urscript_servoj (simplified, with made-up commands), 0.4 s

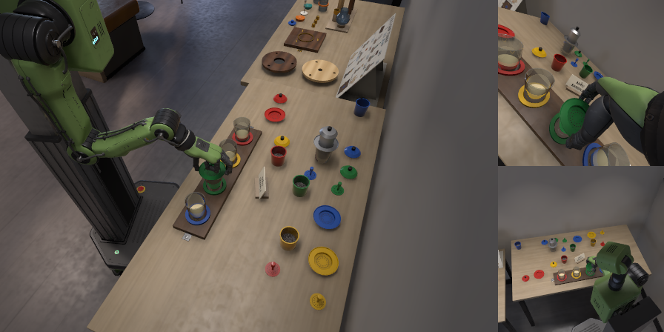R joints -6 0 125 -81 0, 436 -155 105, 2 0 -100, 100 0 2, 81, tips 15 -2 124, 24 94 125, 6 94 125, -10 40 63. Torso joints 785. Base. Camera 617 -786 900, -7 63 -77, 99 10 0
servoj([-0.0979, -0.0009, 2.1753, -1.4140, -0.0062])
rq_move(41)
set_thumb([0.015, -0.002, 0.124])
set_index([0.024, 0.094, 0.125])
set_middle([0.006, 0.094, 0.125])
set_ring([-0.010, 0.040, 0.063])
set_torso([0.785])
set_base([0.000, 0.000, 0.0000])

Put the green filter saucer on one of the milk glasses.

servoj([-0.0997, 0.0011, 2.1718, -1.4071, -0.0046])
rq_move(16)
set_thumb([0.015, -0.007, 0.124])
set_index([0.024, 0.100, 0.125])
set_middle([0.006, 0.099, 0.125])
set_base([0.000, 0.000, -0.0002])
